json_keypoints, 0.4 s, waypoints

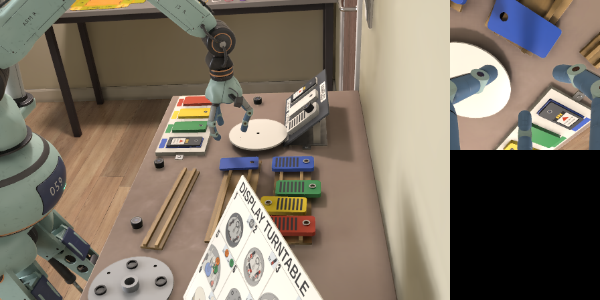R 507 195 101, 0 1 -100, -100 -4 0, 71, tips 0 -43 147, 38 22 147, -38 21 147. Base. Camera 728 -1027 803, -16 83 -53, 99 13 -10
{"arm": {"points": [507.3, 194.8, 220.6, 552.0, 197.2, 100.4, 461.5, 193.8, 100.8], "thumb": [0.0, -43.1, 146.8], "index": [37.6, 21.9, 146.8], "middle": [-37.5, 21.5, 146.7]}, "base": [0.0, 0.0, 0.000]}

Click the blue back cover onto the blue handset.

{"arm": {"points": [507.2, 194.5, 219.9, 552.4, 196.7, 99.8, 461.1, 193.3, 100.0], "thumb": [0.0, -43.9, 146.8], "index": [37.9, 22.1, 146.8], "middle": [-37.3, 22.2, 146.8]}, "base": [39.0, -36.4, 0.009]}
